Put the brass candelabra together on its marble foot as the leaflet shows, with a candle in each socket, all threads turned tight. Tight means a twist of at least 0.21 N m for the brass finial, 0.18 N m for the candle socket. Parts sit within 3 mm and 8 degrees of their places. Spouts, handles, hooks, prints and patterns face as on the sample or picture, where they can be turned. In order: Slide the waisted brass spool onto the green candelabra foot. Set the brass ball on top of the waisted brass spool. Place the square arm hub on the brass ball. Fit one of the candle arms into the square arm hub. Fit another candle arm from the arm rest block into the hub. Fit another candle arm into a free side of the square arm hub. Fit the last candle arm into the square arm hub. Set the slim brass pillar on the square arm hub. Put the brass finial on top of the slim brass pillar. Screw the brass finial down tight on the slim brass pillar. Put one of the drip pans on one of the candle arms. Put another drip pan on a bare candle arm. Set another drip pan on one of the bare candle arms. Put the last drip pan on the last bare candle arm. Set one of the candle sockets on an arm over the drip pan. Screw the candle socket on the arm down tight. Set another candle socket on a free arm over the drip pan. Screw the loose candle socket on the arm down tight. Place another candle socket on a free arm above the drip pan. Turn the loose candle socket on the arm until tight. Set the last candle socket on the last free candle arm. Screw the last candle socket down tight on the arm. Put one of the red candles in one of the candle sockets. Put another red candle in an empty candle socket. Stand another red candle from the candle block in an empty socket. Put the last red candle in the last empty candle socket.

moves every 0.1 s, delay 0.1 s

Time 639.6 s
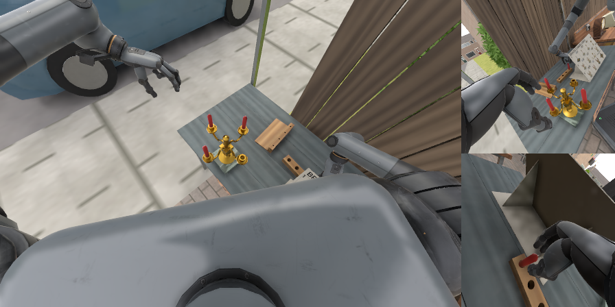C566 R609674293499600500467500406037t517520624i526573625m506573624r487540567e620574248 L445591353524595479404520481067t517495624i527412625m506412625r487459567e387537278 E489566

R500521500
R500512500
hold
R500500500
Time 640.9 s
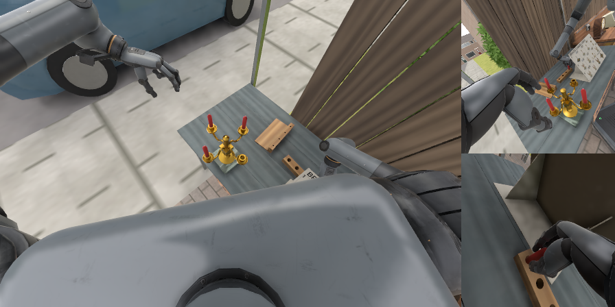C566 R609683293499600500467500406020t517528624i525562625m506566624r487540567e617579250 L445591353524595479404520481067t517495624i527412625m506412625r487459567e387537278 E489566

Rt500505500m500496500
Rt500499500i500501500m500496500
R500500500500500501500m500495500
Rt500502499i500499499m500501500
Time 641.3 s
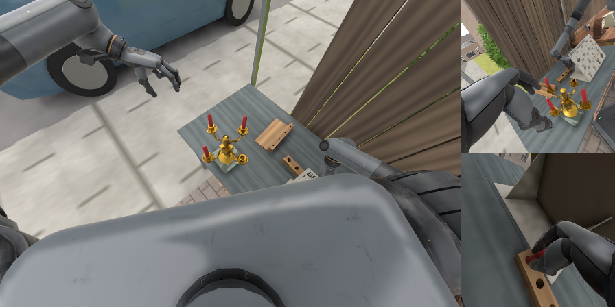C566 R609683293499600500467500406014t517531624i525559625m506562624r487540567e617579250 L445591353524595479404520481067t517495624i527412625m506412625r487459567e387537278 E489566

Rt501515496i499492498m500497498r500500498
Rt502522493i499488496m500494496r500500497
Rt502518495i499490497m500493497
Rt503519494i499488496m500491496r500500497
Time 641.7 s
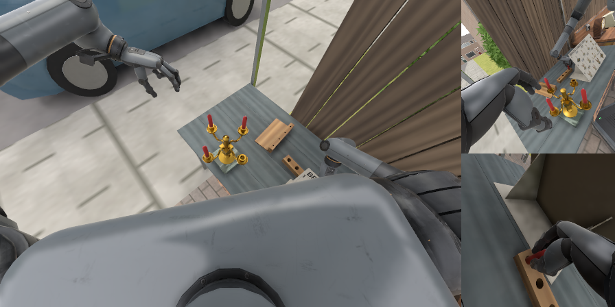C566 R609683293499600500467500406010t516533623i524558625m506561624r487540565e617579250 L445591353524595479404520481067t517495624i527412625m506412625r487459567e387537278 E489566

Rt503522492i499487495m500490495r500500497
Rr500500497
Rt503523492i499486495m500489496r500500497
R500499500t504524491r500500497
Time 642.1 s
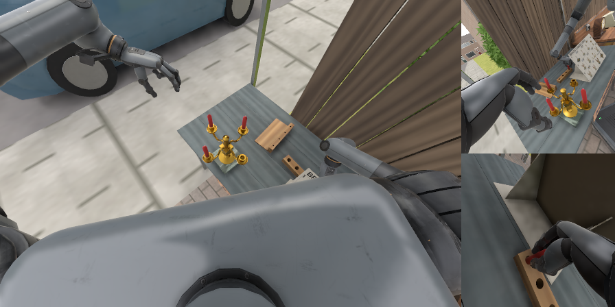C566 R609683293499600500467500406009t516533623i524557625m506561624r487540562e617579250 L445591353524595479404520481067t517495624i527412625m506412625r487459567e387537278 E489566

R500494500m500489495
R500487500t504525490i499485494m500488494r500501498
R500483499r500501498
R500483499t504526489
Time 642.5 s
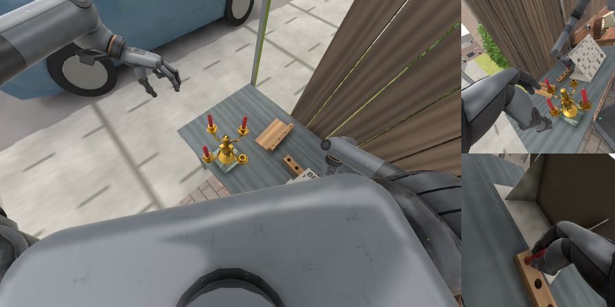C566 R609681293499600500467500406009t516534623i524557625m506561624r487541559e618578250 L445591353524595479404520481067t517495624i527412625m506412625r487459567e387536278 E489566

R500484500t504529488i499484493m500486494r500501499
R499486500t505529487i499483492m500486493
R500492500r500501499
Rt505530487
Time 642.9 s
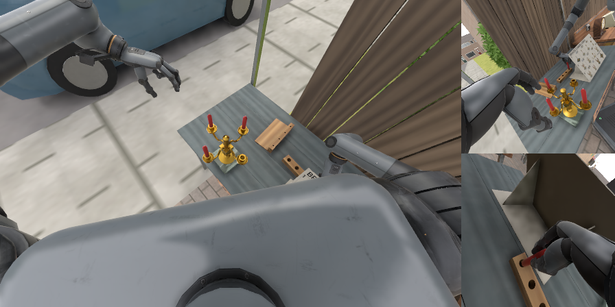C566 R609674293499600500467500406008t516534623i524557625m506561624r487542557e620573248 L445591353524595479404520481067t517495624i527412625m506412625r487459567e387537278 E489566

hold
hold
R497494510500497500500
R493487522500494500500
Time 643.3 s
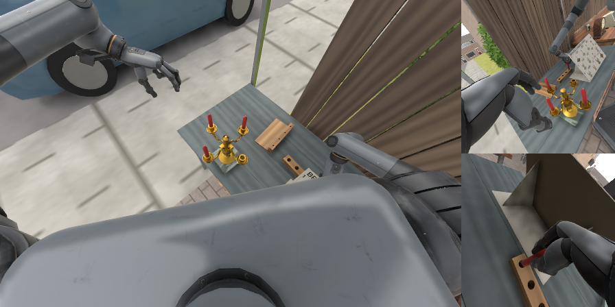C566 R609673293499600500467500406008t516534623i524557624m506561624r486543556e620573248 L445591353524595479404520481067t517495624i527412625m506412625r487459567e387537278 E489566

R485482533500492500500
R477480539500491500500
R470479540500492500500
R465479537501493500500
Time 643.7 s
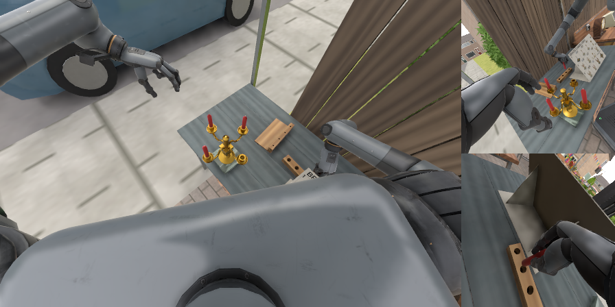C566 R603666306498600500478500403008t516534623i524557624m506561624r486543556e619574256 L445591353524595479404520481067t517495624i527412625m506412625r487459567e387537278 E489566

R462479534501494500500e492502531
R460479531501495500500e493495536
R459479528500496501500e492493535
R457479526500497501500e491493533
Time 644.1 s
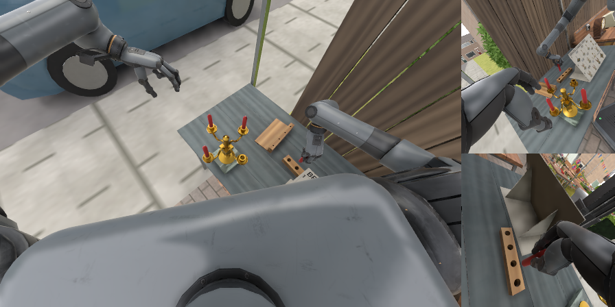C566 R588657321499600501487501401008t516534623i524557624m506561624r486543556e616575270 L445591353524595479404520481067t517495624i527412625m506412625r487459567e387536278 E489566

R455479524501498501500e488497532
R454479522501498501500e486497531
R453480519e484494532
R453480517e483494531
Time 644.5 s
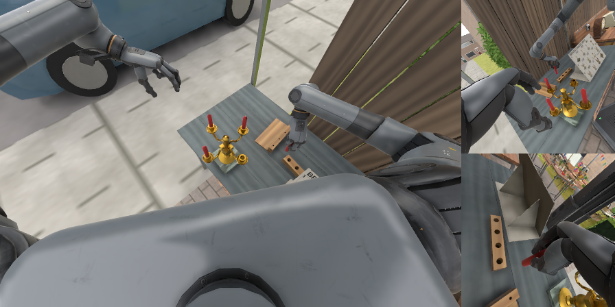C566 R568648331498600502491501400008t516534623i524557624m506561624r486543556e611573284 L445591352524595479404520481067t517495624i527412625m506412625r487459567e387536278 E489566

R451480513e481499527
R450479511500501501500e481496526
R450479507501502501500e480497523
R450480502501503501500e480502518
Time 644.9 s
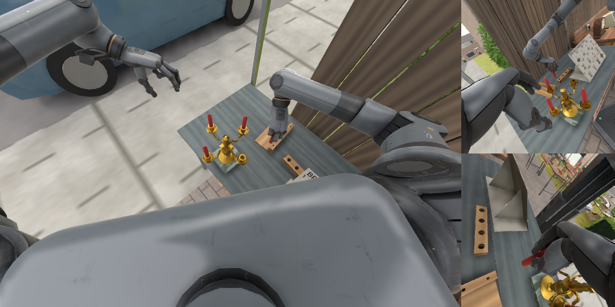C566 R548639337497600502491502400008t516534623i524557624m506561624r486543556e602572297 L445590353524595479404520481067t517495624i527412625m506412625r487459567e387536278 E489566

R450481494501505501500e481505514
R451482487501506501500
R457484476501508502500
R464487465500509502500
